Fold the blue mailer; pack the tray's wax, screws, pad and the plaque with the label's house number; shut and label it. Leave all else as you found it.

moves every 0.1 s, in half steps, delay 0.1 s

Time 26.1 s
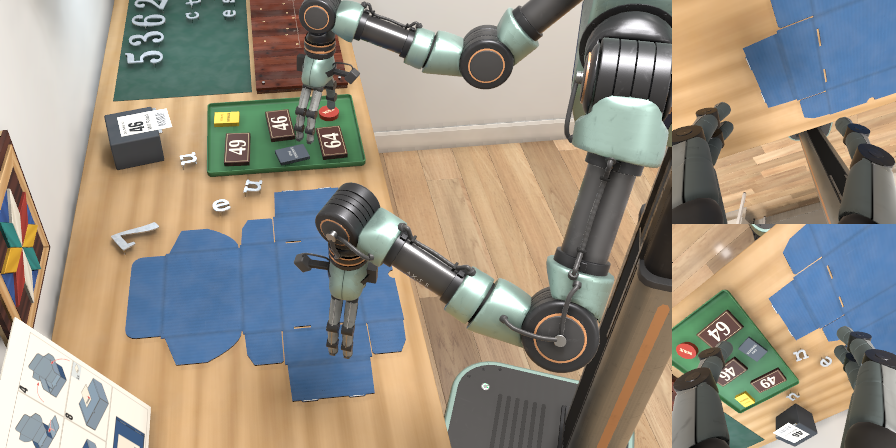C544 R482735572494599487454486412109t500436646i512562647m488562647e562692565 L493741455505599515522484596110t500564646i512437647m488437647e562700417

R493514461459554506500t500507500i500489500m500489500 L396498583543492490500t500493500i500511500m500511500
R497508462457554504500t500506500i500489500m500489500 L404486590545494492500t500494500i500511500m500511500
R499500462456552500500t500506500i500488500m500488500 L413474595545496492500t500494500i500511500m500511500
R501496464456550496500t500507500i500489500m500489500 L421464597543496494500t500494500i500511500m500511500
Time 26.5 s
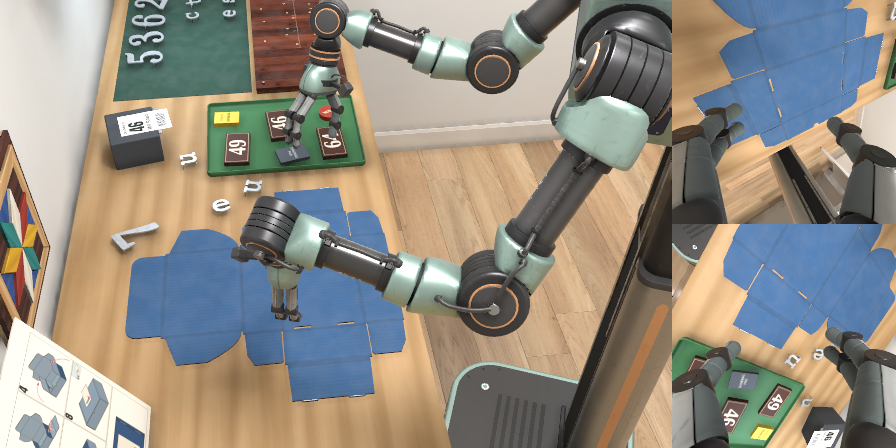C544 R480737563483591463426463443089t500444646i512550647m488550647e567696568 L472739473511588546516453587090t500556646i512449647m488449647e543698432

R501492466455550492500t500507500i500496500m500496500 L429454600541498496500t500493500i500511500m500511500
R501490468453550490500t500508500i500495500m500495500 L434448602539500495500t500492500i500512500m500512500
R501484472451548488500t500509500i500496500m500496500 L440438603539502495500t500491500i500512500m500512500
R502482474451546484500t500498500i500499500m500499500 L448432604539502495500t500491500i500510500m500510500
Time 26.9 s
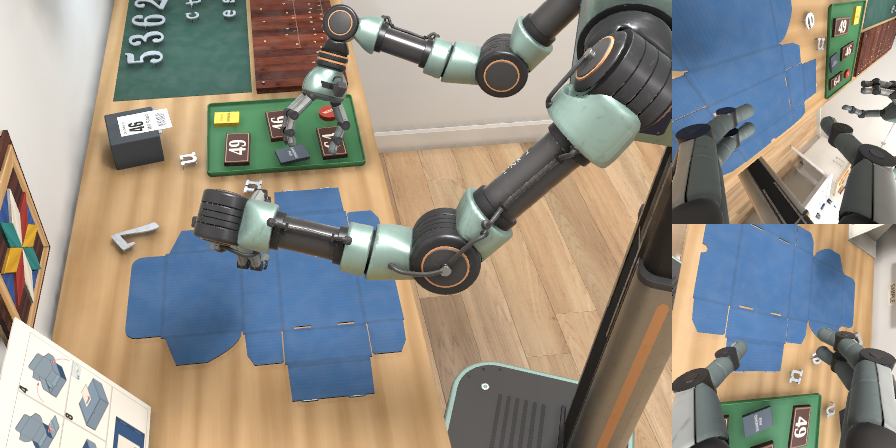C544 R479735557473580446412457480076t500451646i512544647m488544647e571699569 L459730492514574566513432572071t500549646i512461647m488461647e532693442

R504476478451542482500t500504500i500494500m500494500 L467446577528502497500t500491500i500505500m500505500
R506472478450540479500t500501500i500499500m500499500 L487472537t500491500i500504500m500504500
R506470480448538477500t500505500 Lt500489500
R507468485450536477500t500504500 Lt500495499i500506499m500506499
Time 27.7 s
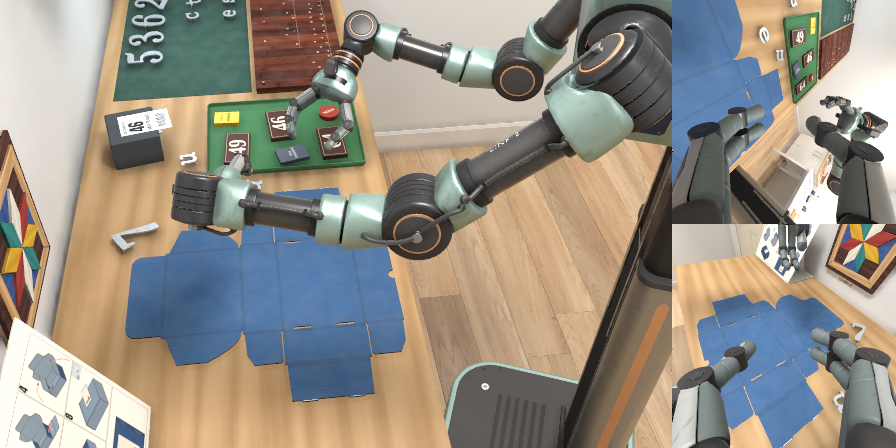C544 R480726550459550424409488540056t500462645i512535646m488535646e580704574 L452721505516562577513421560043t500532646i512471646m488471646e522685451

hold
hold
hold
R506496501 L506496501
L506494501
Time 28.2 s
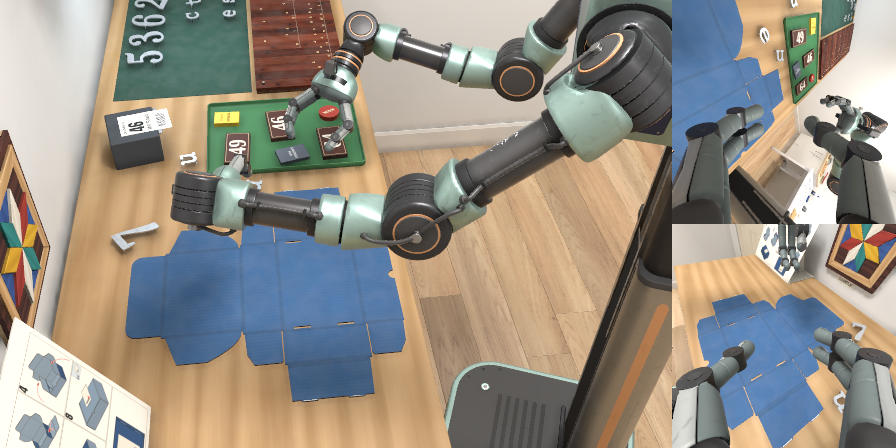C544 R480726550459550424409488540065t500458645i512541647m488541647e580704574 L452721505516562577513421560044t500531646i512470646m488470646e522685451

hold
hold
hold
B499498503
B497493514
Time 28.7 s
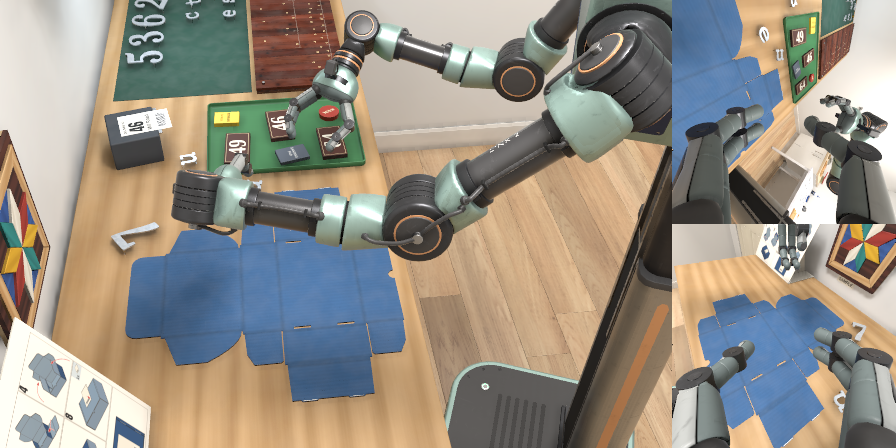C544 R480726550460550424409488540065t500458645i512541647m488541647e581704574 L453721505516562577513421560045t500531646i512470646m488470646e523685450

L504498500 B494485530
B491476547
B489468561
B488464568
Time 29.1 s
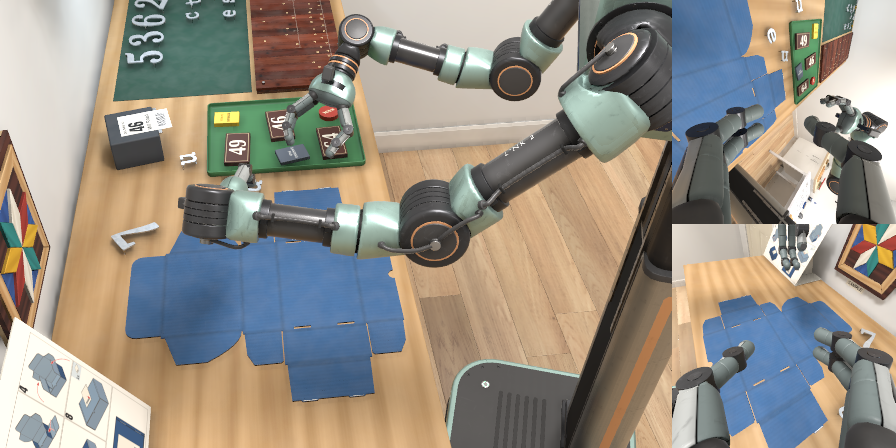C544 R480726542467551420406488531065t500458645i512541647m488541647e578704577 L457722494509562578507421561045t500531646i512470646m488470646e536685447

B487462573
R499498502 L501498502 B487463572
B488466566
B490471557
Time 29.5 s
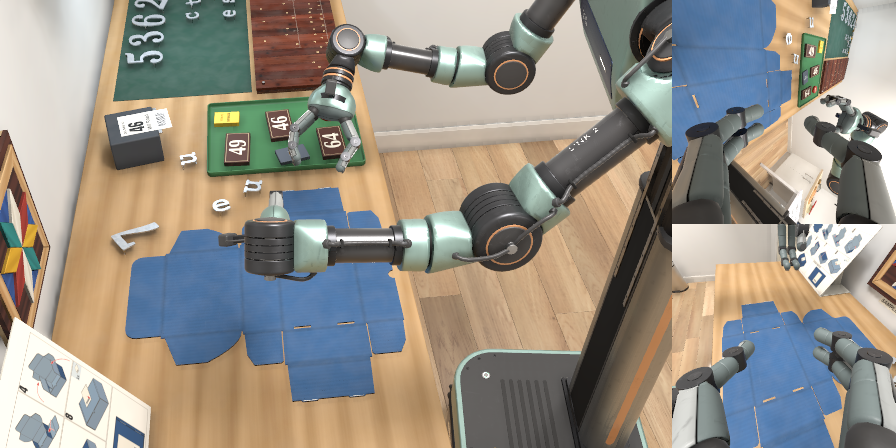C544 R485726530482550415402487514065t500458645i512541647m488541647e575704580 L471721479495562578496421562045t500531646i512470646m488470646e552685446

B492478543
B495488526
hold
hold
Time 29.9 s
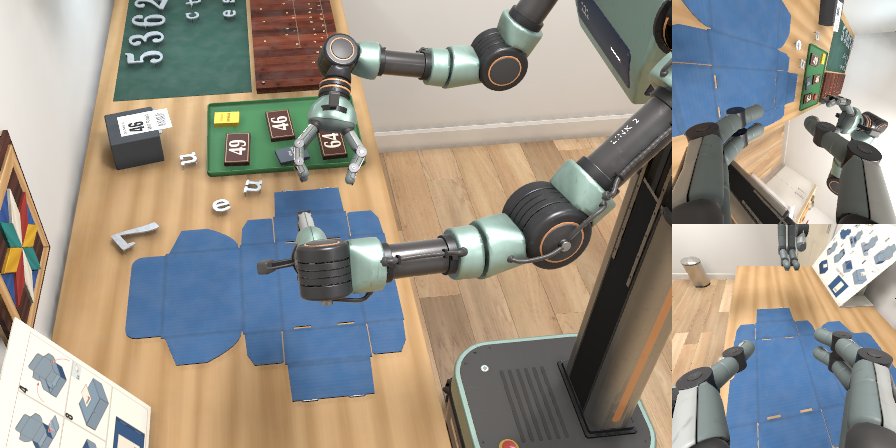C544 R488726521493550414401487501065t500458645i512541647m488541647e571704583 L481721469484562577488421561045t500531646i512470646m488470646e566685446

hold
hold
hold
hold
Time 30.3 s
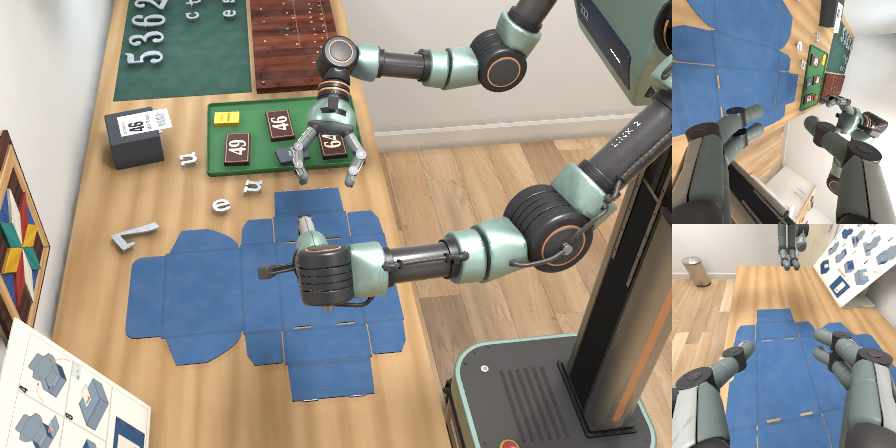C544 R488726520493551414401488501065t500458645i512541647m488541647e571704582 L481721468485562577488421560045t500531646i512470646m488470646e567685446

hold
hold
hold
hold
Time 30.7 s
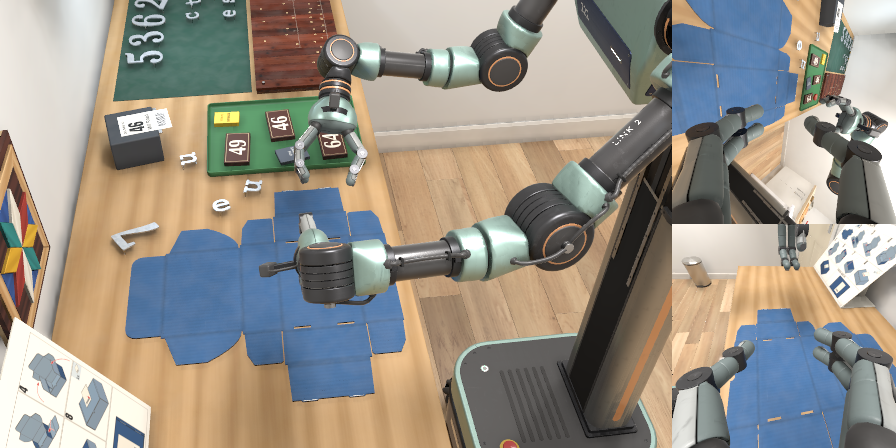C544 R488726521493550414401488501065t500458645i512541647m488541647e571704582 L481721468485562577488421561045t500531646i512470646m488470646e567685446

hold
R504502502 L504502502
R504514502e496514500 L504514502e496512500
R504528502e496530500 L504528502e496528500
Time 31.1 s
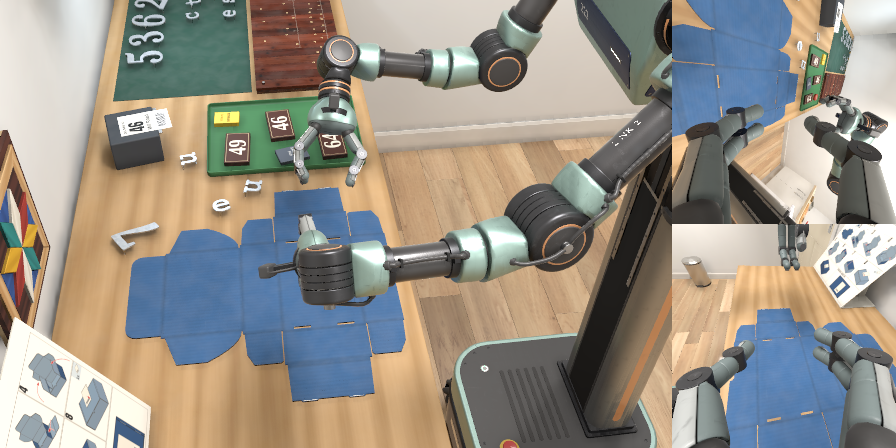C544 R488727520493550414401487501065t500458645i512541647m488541647e571704582 L481722468484562577488421560045t500531646i512470646m488470646e567685446

R502542501e496542500 L504540502e496540500
R500550500e496542500 L502550501e495540502
R502550501e496542500 L502550501e495540502
R504546502e497542501 L502546501e495540502
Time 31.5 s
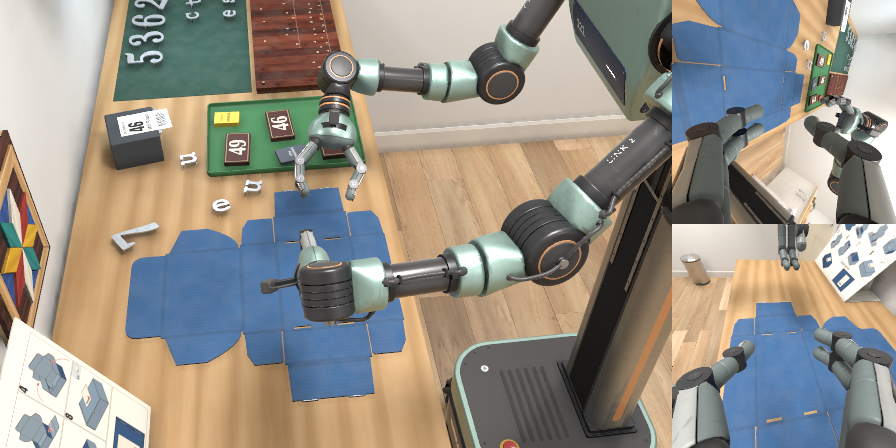C544 R488737520493550414401488501065t500458645i512541647m488541647e571713582 L481733468485562577488421560045t500531646i512470646m488470646e567695446

R504542502e497542501 L504540502e496540500
R502538501e496540500 L504538502e497538501
R502540501e496540500 L504540502e496540500
R502542501e496542500 L502542501e496540500
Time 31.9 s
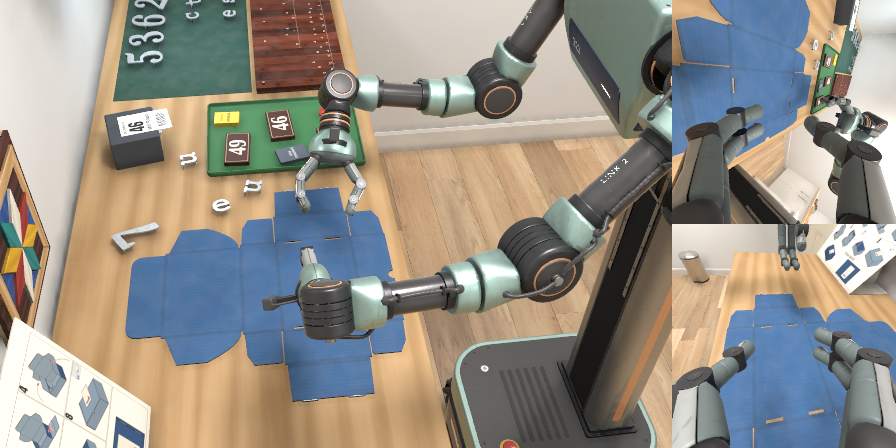C544 R488745520493550414401488501065t500458645i512541647m488541647e571720582 L481740468484562577488421560045t500531646i512470646m488470646e567702446

R502540501e496542500 L502540501e496540500
R502540501e496542500 L502540501e496540500
R502540501e496542500 L504538502e496540500
R504542502e497542501 L504540502e497540501
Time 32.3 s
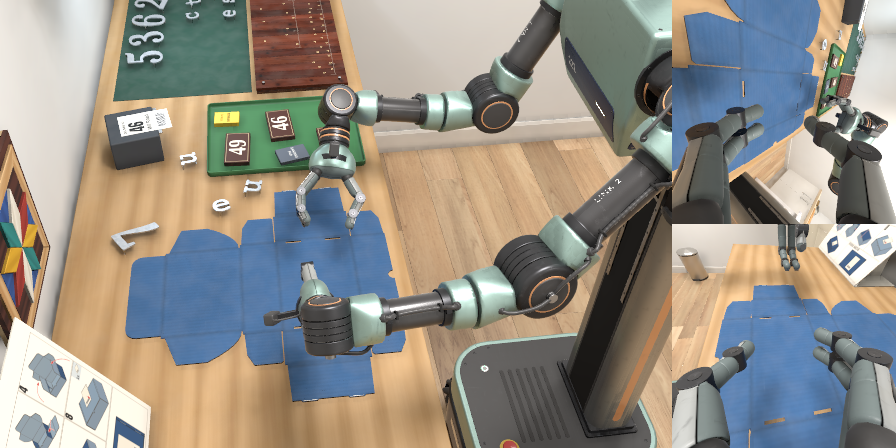C544 R488754520493550414401488501065t500458645i512541647m488541647e571729582 L481749468485562577488421560045t500531646i512470646m488470646e567711446

R502540501e497542501 L502540501e496540500
R502534501e496542500 L502534501e496540500
R502524501e496538500 L502524501e496536498
R502512501
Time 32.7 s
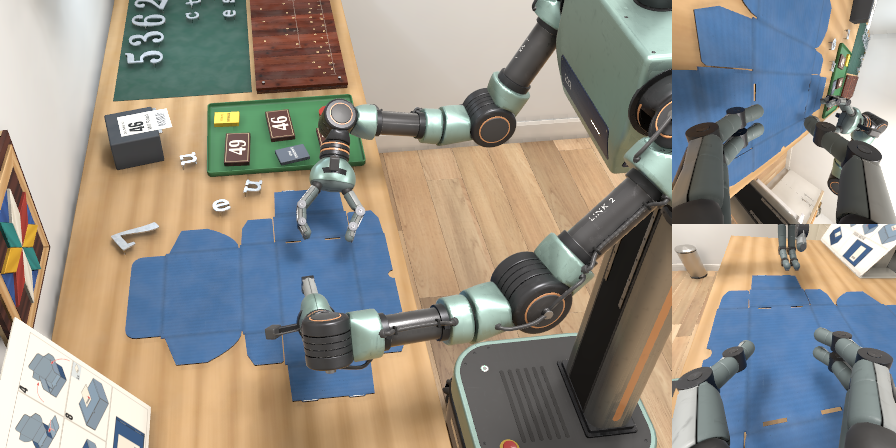C544 R488763520493550414401488501065t500458645i512541647m488541647e571738582 L481757468484562577488421560045t500531646i512470646m488470646e567719446

hold
L504496502
hold
hold
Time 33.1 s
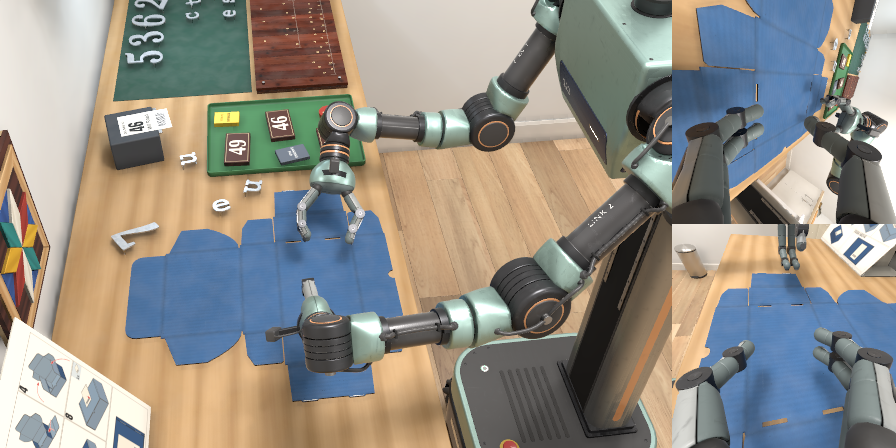C544 R488763520493550414401487501065t500458645i512541647m488541647e571741582 L481758468484562577488421560045t500531646i512470646m488470646e567722446

L502500501 E499500
E486496
E460489
E432481
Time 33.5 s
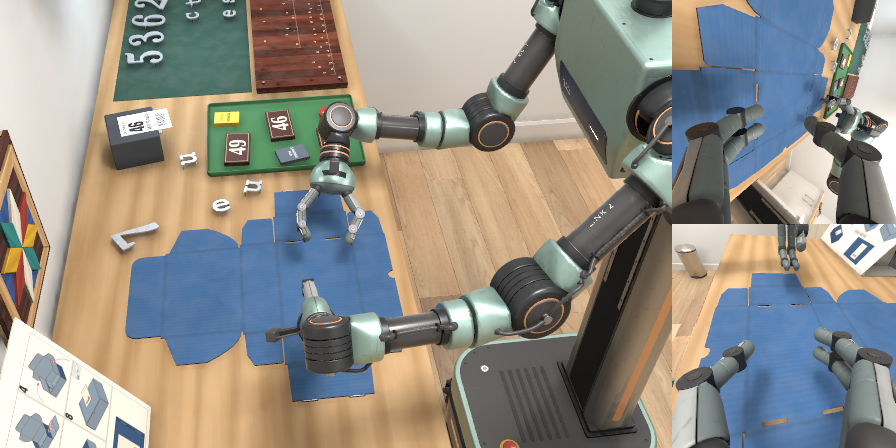C544 R488763520493550414401488501065t500458645i512541647m488541647e571741582 L481758468484562577488421560045t500531646i512470646m488470646e567722446

E417477
E427479
hold
hold
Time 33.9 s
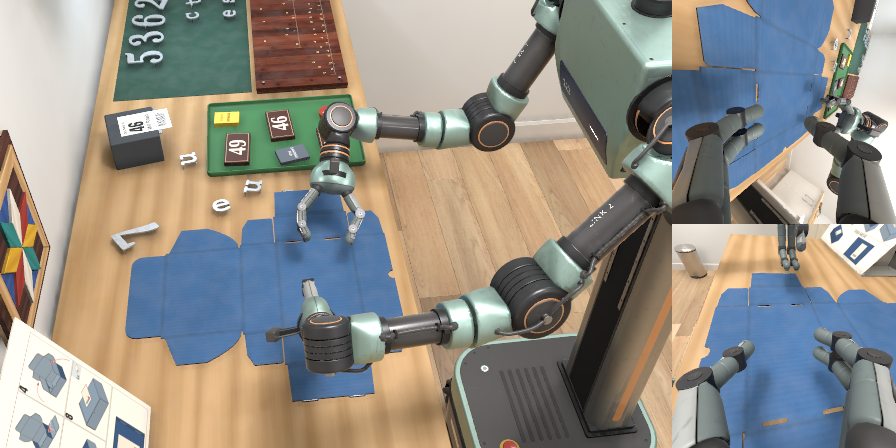C544 R488763520493550414401488501065t500458645i512541647m488541647e571741582 L481758468484562577488421560045t500531646i512470646m488470646e567722446

hold
hold
hold
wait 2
R499540506 L497540508
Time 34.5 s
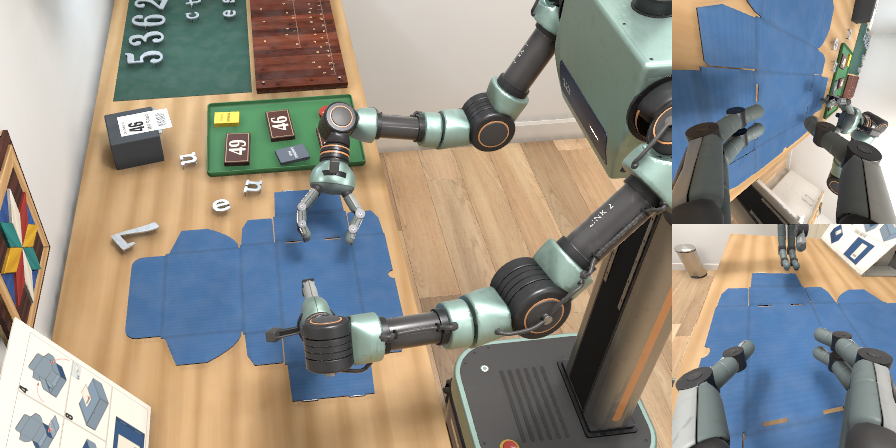C544 R488763520493550414401488501065t500458645i512541647m488541647e571741582 L481758468484562577488421560045t500531646i512470646m488470646e567722446

R497578512 L491578511
R497574512 L493576511500502500500
R497542506 L497542506
R502522500 L502522502
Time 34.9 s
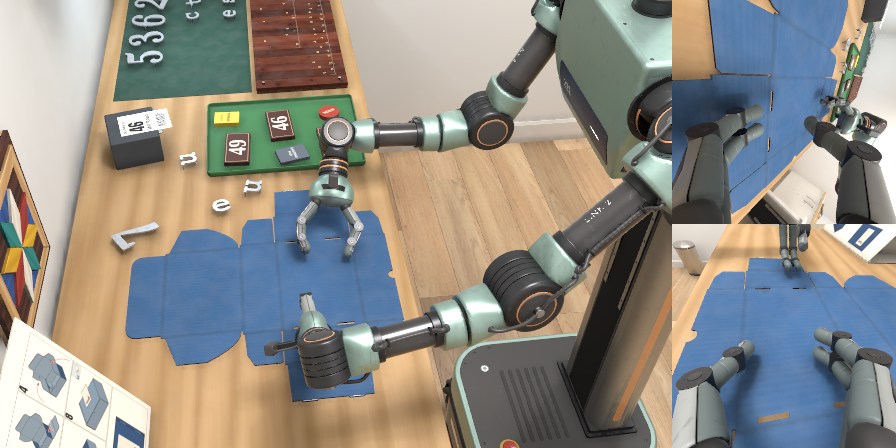C544 R487775522493550414401488501066t500458645i512541647m488541647e570741584 L479770470485561578488421560045t500531646i512470646m488470646e563720448

R504518499 L506516501
L504512500
hold
R500510500t500498501 L504510502i500497501
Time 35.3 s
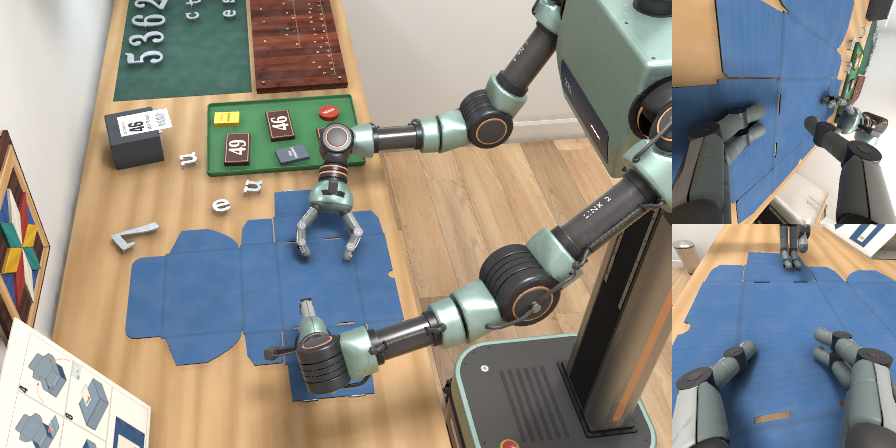C544 R487778522493550413401488501064t500460645i512541647m488541647e569740584 L479773470485562577489421561042t500531646i512472646m488472646e562718448

Rt500498501 Li500496501m500495501
Rt500497501 Li500495501m500494501
R504510500 L506508503i500494501
R520508502 L516508502m500493501
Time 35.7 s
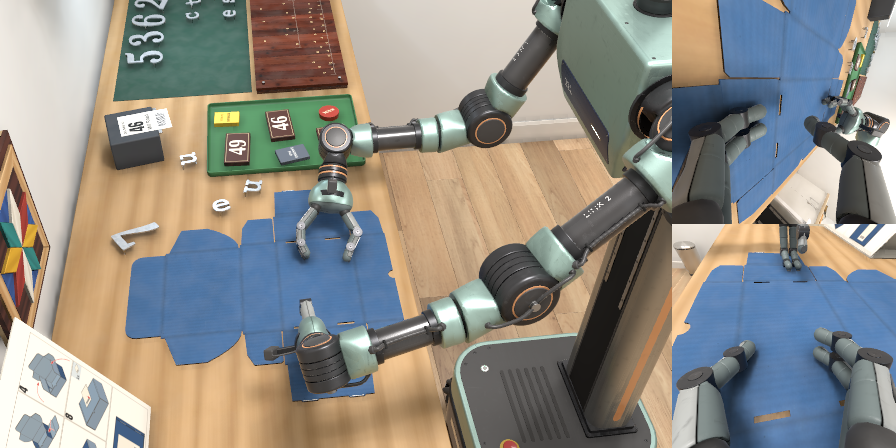C544 R487778522494550413401488500065t500459645i512541647m488541647e569740584 L479773470485562577489422561041t500531646i512473646m488473646e562718449

R538506503 L532506502i500493501m500493501
R558504505502498502500t500495501 L556506503m500492501
R568504506t500493501 L574506505i500492500m500491501
R572504507500496502500 L582506508
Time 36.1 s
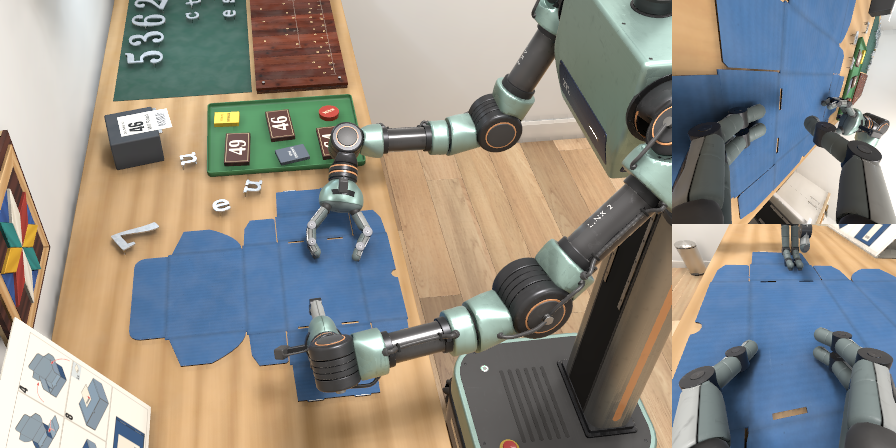C544 R494778523494550414401488500062t500462646i512541647m488541647e575743584 L485773470485563576489422562042t500531646i512472647m488472646e568725448

R572504505500496500500t500492500 L580508508m500491501
R570506507502496500500t500492500 L578508508
R570506507502496500500t500492500 L578508506i500494501
R570506507t500492500 L578508506
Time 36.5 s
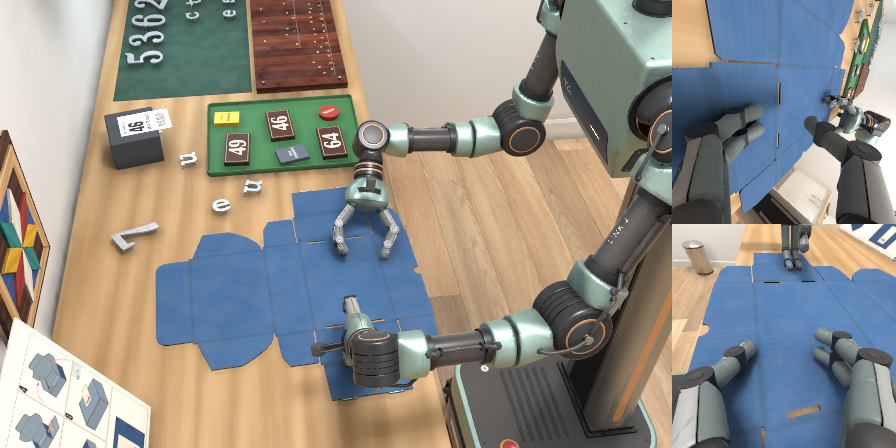C544 R509777524495550413401487498065t500459646i512541647m488541647e591748586 L502772471484563576489422562045t500531646i512469646m488470647e589737445

R570506507500496500500 L578510506504502497500
R572506507 L580510506
R566506506502496500500 L574510507m500493500
R544504503 L552508504
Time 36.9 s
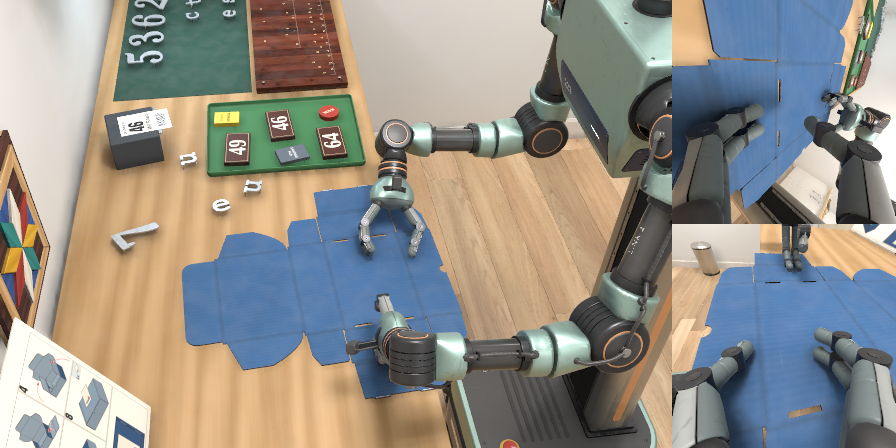C544 R521778525497549413401488497068t500456645i512541647m488541647e600749586 L514773472485562577490422562045t500531646i512469647m488470647e599740443

R520504502t500498500i500499500 L526508503
Rt500505500i500497500m500496500
Rt500510499i500493499m500493499 Li500495500
R502502500t500513499i500492499m500491499 L506510501502500498500
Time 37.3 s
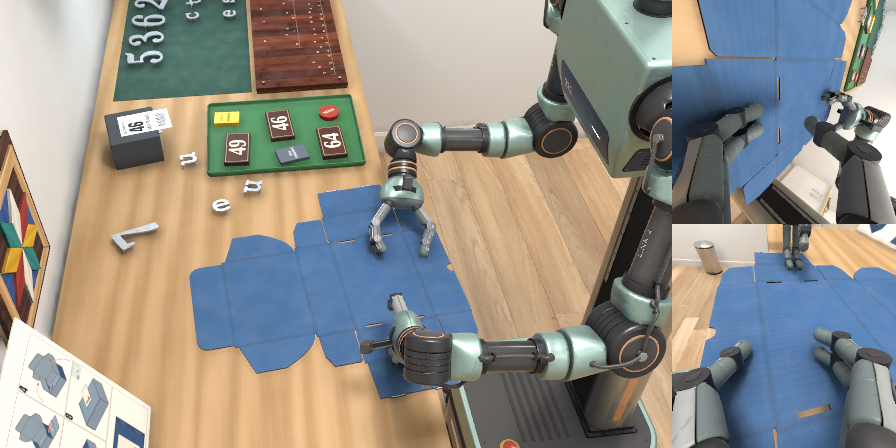C544 R525778526497550413401488496069t500455646i512540647m488542647e605749587 L518772473485562577490422561045t500531646i512469647m488470647e605741441

R502494500
R498486500502498500500t500505500i500499500m500495500 Li500495501
R468484496500494500500t500494501i500506501m500503501
R441492491500490500500t500492501i500508501m500506501
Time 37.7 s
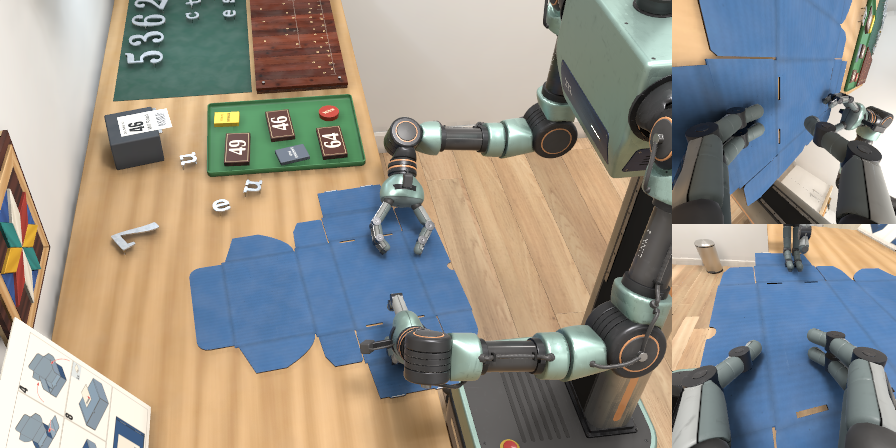C544 R524776526498550414401487495051t500466645i512533646m488535646e605749586 L518773473485562577490422562044t500531646i512470647m488470647e605741441

R450502494 L506508503
hold
hold
hold
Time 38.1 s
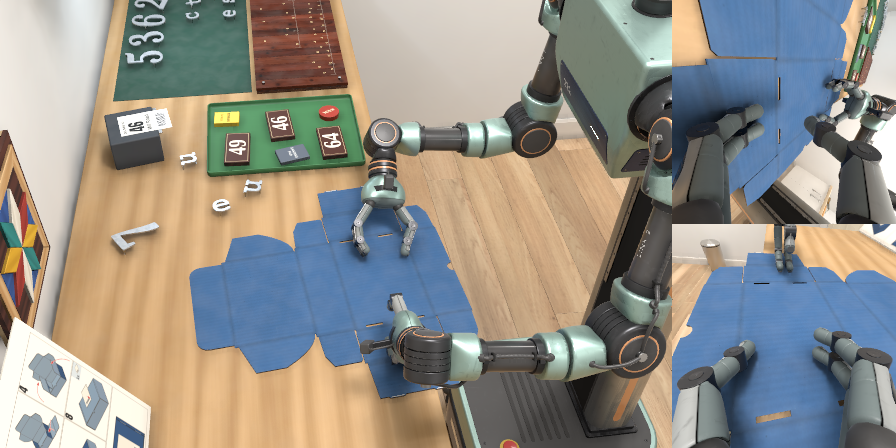C544 R516777525502550413401488491065t500459646i512541647m488540647e594748586 L518773473485562577490422562045t500531646i512469647m488470647e605741441

Lm500492501
L500498500500500500500i500496500
hold
Lm500493500
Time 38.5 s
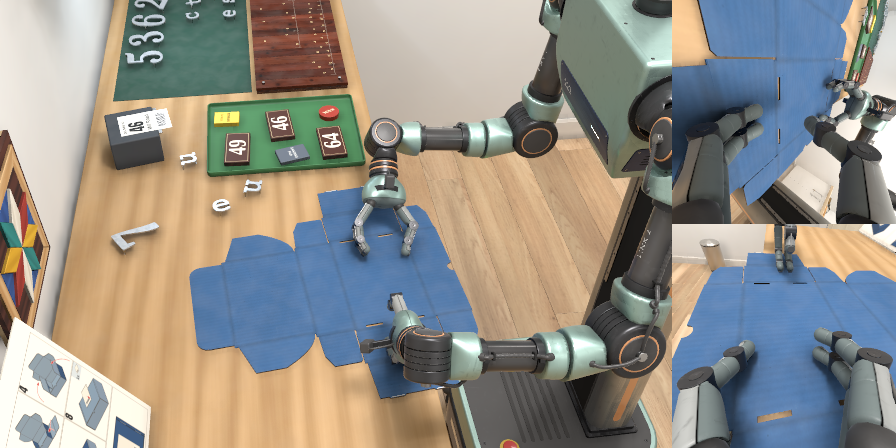C544 R516776525501550414401488491065t500459646i512541647m488540647e594748586 L518772473485563576490422562047t500531646i512467647m488467647e605741441

Li500499500
Li500500499m500496500
L504502500i500501500
R502504500 L504504500i500501500m500497500
R502512500 L504506500i500501500
R508514503 L508508503502498498500i500501500m500497500
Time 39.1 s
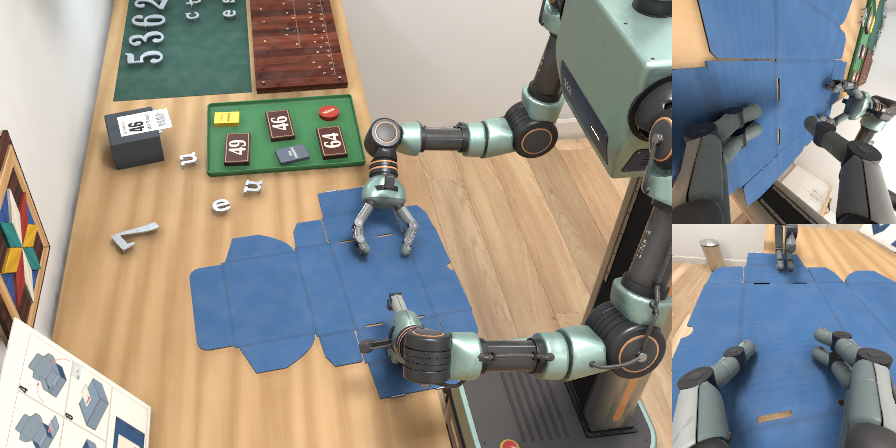C544 R516777525501550414401487491065t500459646i512541647m488540647e594748586 L518772473485563576490422562047t500531646i512468647m488468647e605741441

R518508504500502500500 L511506505504494497500i500501500m500497500
R528508505500504500500 L515506506
R532506506502506500500t500496500 L517506506504500499500
R532506506502506500500t500493501 L519506506502504498500
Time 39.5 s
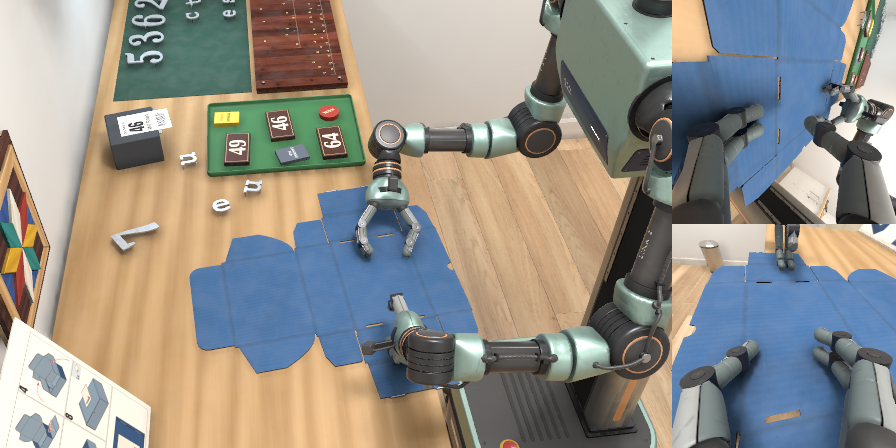C544 R519778525500549413401488493060t500464645i512541647m488541647e599749586 L519773473484562577488422561044t500531646i512470647m488470646e607741441

R530506506502506502500t500492501 L521504507502506498500m500495501
R522506505 L515504506i500498500
Rt500492500
R506506501t500492500 Li500497500m500494501
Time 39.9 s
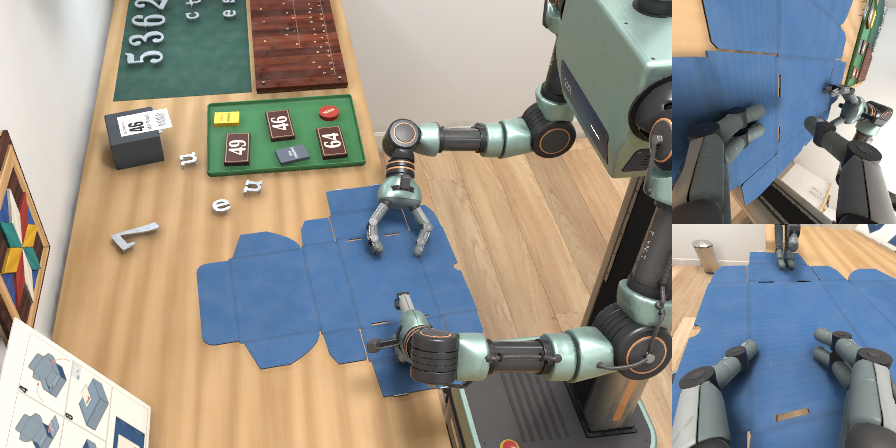C544 R524778526497550413401487496063t500461646i512541647m488541647e604749587 L522773474486562577490421561043t500531646i512471646m488470646e608741441

Rt500491500
Rt500491500
Rt500491500 L506490503
L504470502i500496501m500494501
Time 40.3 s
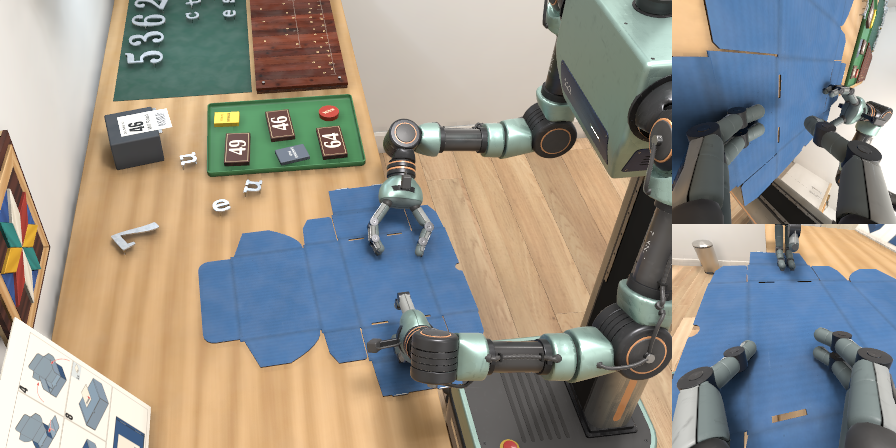C544 R524778526497550413401487497064t500460645i512541647m488541647e605749586 L522772474486562577490421561044t500531646i512471646m488470647e608741440

L479462489501498504500i500498501
Rt500492501 L445474471499494510500i500501500m500502500
L421486458499492512500m500504499
R504506502m500501500 L413490455498490514500
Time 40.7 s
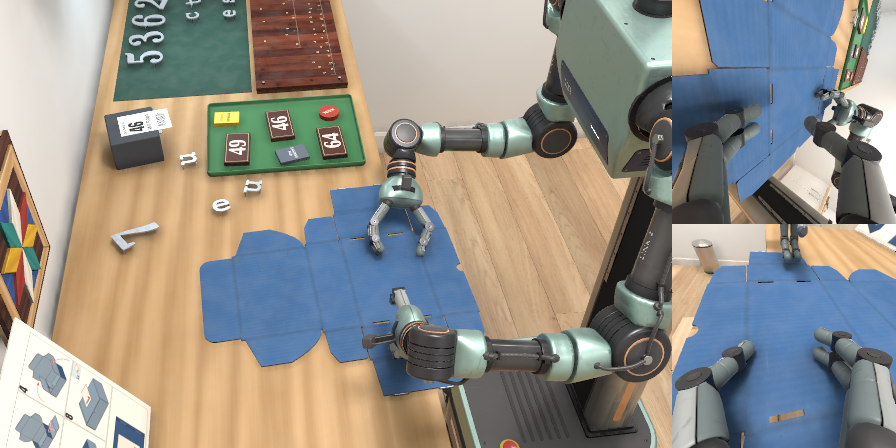C544 R524778526496550413401487497066t500458645i512541647m488540647e605749586 L517767471483561577491421561048t500531646i512468647m488465648e605740439

R504506502500500504500 L413490455498490514500
R506508503499498512500 L415492455498490514500
R508508503498498518500 L416494459498490514500m500501500
R506510503498498520500t500495500m500502500 L414498465498490514500
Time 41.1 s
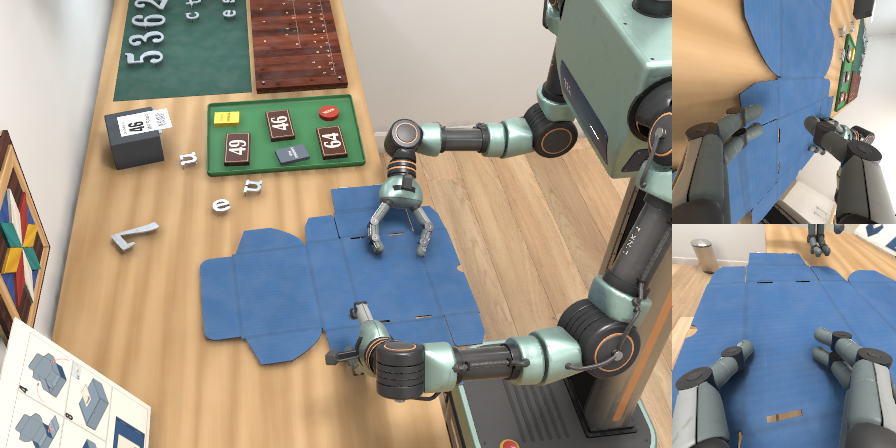C544 R524777526495549413401484496067t500456646i512541647m488540647e605749587 L499766461473560575494421561045t500531646i512469647m488469647e591735438

R506510503498496520500 L412508477498490514500
R504510502500496520500 L409516489498490514500
R504512502500498514500t500496500m500502500 L436516498497492510500
L470508500497496506500
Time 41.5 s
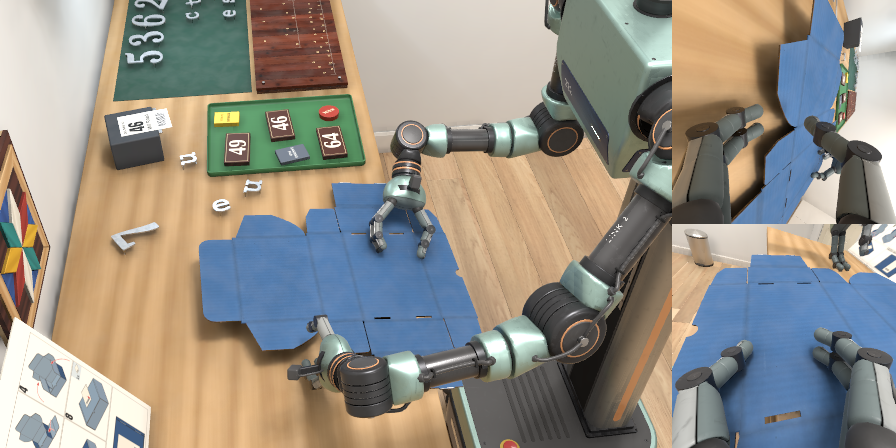C544 R524777526490545411405469495067t500456646i512541647m488540646e609749588 L478768455461557573498421561045t500531646i512469647m488469647e574726441

R502512502t500497500 L492502515502500500500
Rm500503501 L491498537507500495500
Rt500497500 L487498557511502491500
Rt500498500 L487500559511502491500
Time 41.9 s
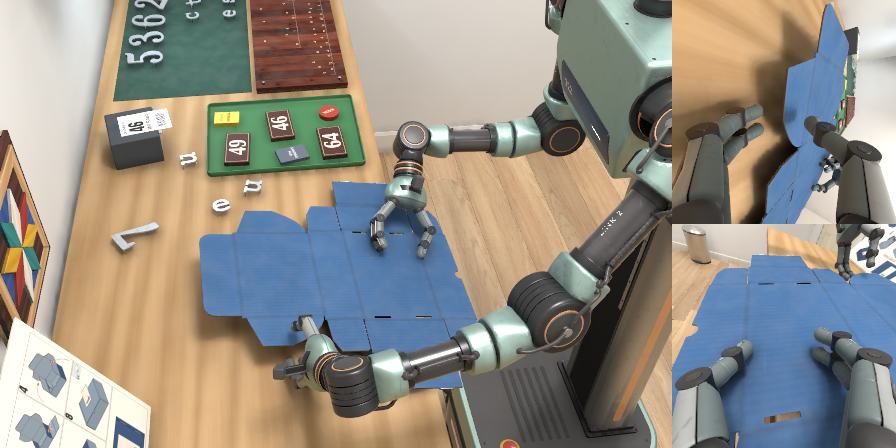C544 R524777526489544411405468495067t500456646i512541647m488541646e609749588 L475768460462555574497419559045t500531646i512469647m488469647e571725444

R500512502505500493500 L491500543
R498512502507500479500 L498498520502500498500
R496512501507498473500 L508484503499500508500
R496512501507498473500t500498500 L520464500495500522500
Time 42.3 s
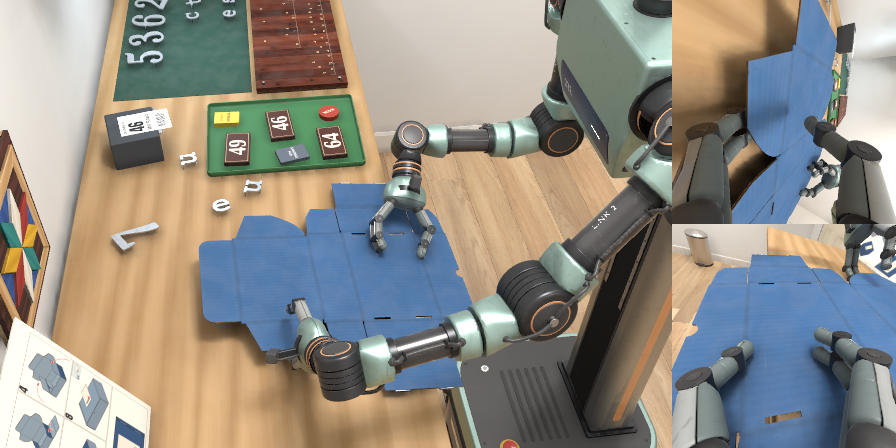C544 R524777526492546412403474495067t500457645i512541647m488541647e607749587 L474768467464553577495417555045t500531646i512469647m488469647e569725447

R498512502509500475500 L534450504494500533500
Rt500499500 L547438510493500539500
L557432511493500541500m500503499
R503512504502500496500t500501500 L569434515493500543500m500504499
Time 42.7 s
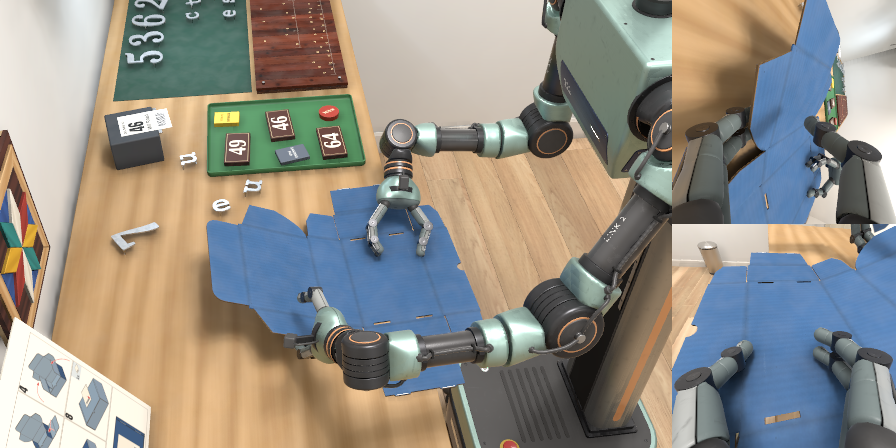C544 R523778525500550413401489494068t500456645i512541647m488541646e603749586 L479760468454548574511420559047t500531646i512469647m488466647e583734444

R501512504t500502500 L576440518492500545500m500506499
L582452518493502543500m500507499
Rt500502500 L590462521492502545500m500508499
L592478522495502544500m500509498
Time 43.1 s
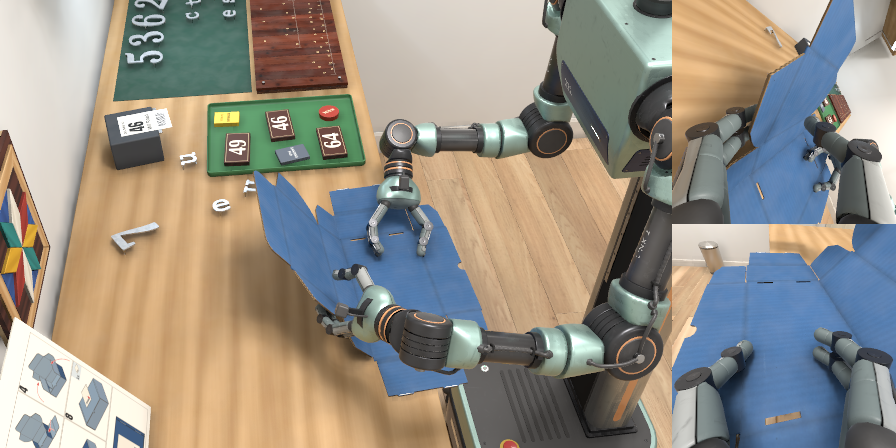C544 R524778525500550413401489494067t500456645i512541647m488541647e602749587 L494748471440537571534431564047t500531646i512469647m488465647e606740439

Rt500503500 L594490522495502544500
L594504522493502541500m500508498
L592516522493500541500m500508499
Rt500504500 L588528519493500541500
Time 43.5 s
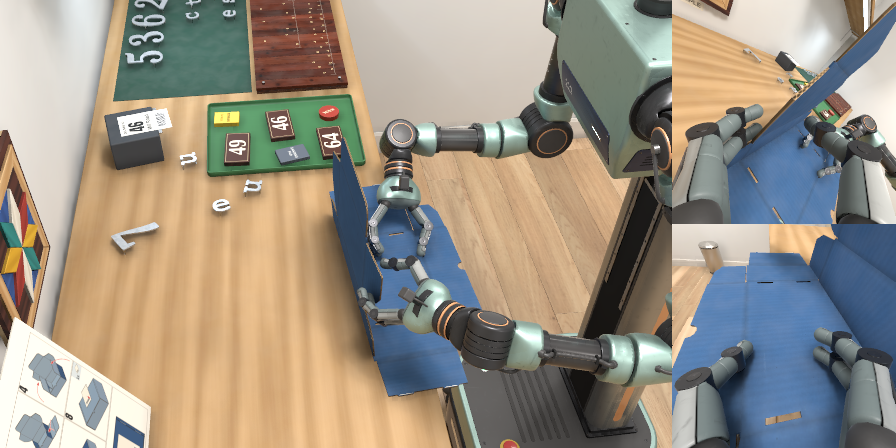C544 R524778525500550413401489494067t500457645i512541647m488541647e602749587 L515746475431519570555451567045t500531646i512469647m488469646e637736432

L581536516493500539500
L551526512495500526500
Rt500504500 L511506505499500508500
L468482498504502486500m500502500
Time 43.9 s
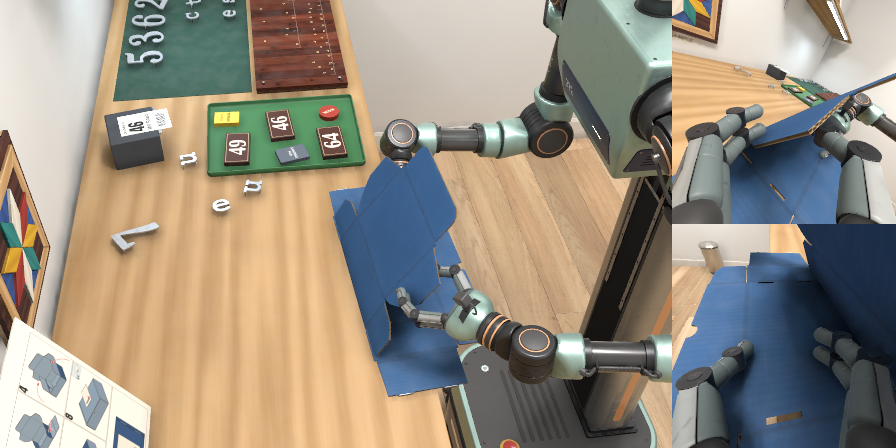C544 R524778525500550413401489494067t500457646i512541647m488542647e602749587 L528751478428507569564467569043t500531646i512469647m488472646e648734435

L433468490506502468500
L409466485507500459500m500501500
L405476484507500457500m500499500
L403488484507500457500m500498500
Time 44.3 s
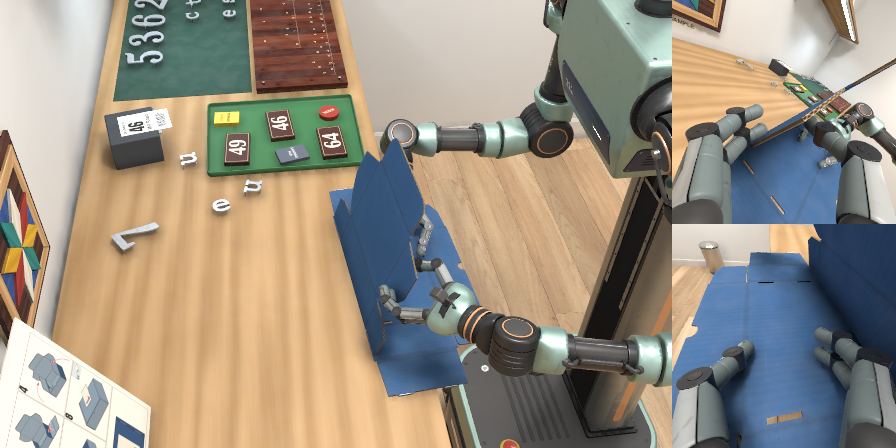C544 R524778525500550413401489494067t500457646i512541647m488542647e602749587 L515746475431518570556451567043t500531646i512469647m488474646e631737433

L407498482507500457500
L415508485507498459500m500498500
Rm500501501 L429516487506498465500m500498500
Rt500505500 L442522479506500470500
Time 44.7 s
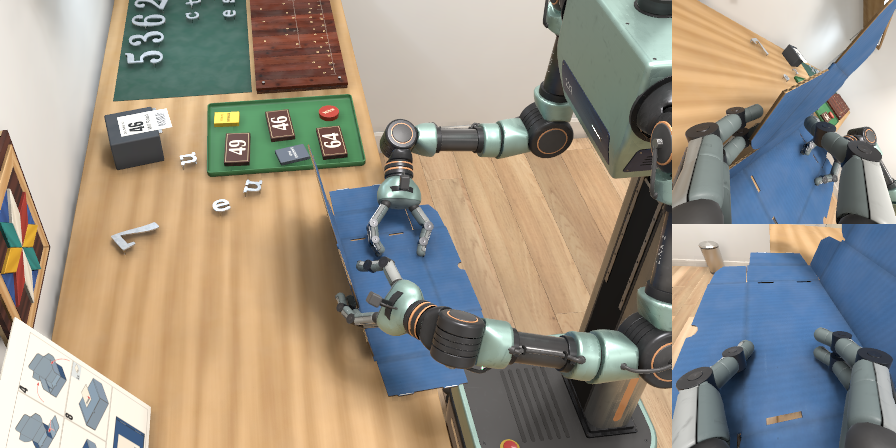C544 R524778525500550413401489493067t500457646i512541647m488541647e602749587 L497746472439533572539433564044t500531646i512469647m488471646e609740438

Rt500505499m500501500 L452522462503500474500
Rm500501500 L475516438502500482500
L499512423501500488500t500499500
L522530436498506488500t500496499i500503499m500502500
